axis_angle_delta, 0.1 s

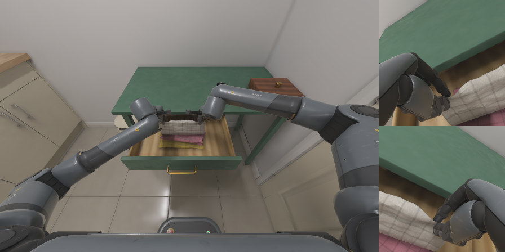R 589 -58 792, 4 14 -99, 99 -12 2, 0, tips 17 40 123, 24 54 124, 6 45 64, -14 43 57. L 591 140 791, 4 -13 -99, -99 -12 -3, 0, tips 16 -40 123, 24 -54 124, 6 -45 63, -14 -43 56. Base. Head 0 49. Camera 128 0 1284, 66 0 -75, 0 -100 0

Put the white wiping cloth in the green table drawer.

right position: -0.7 0.0 -0.6; rotation: -0.78 -0.63 -0.02 0.3; thumb: 0.1 0.5 -0.1; index: 0.0 -0.5 -0.2; middle: 0.0 0.0 0.0; ring: 0.0 0.0 0.0
left position: -0.7 0.0 -0.7; rotation: -0.08 -0.99 -0.06 0.4; thumb: 0.3 -1.1 -0.4; index: -0.1 1.1 -0.5; middle: 0.0 0.0 0.0; ring: 0.0 0.0 0.0
base: 0.0 0.0 0.0
head: -0.1 0.0
